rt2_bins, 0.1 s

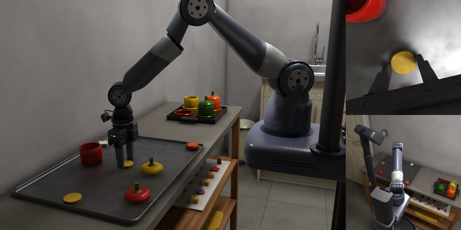R 532 240 22, 0 0 -100, 0 -100 0, 49. Base. Camera -5 1082 461, 38 -88 -28, -92 -39 -3

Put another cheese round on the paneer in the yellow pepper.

0 128 128 128 128 128 128 147 128 128 128
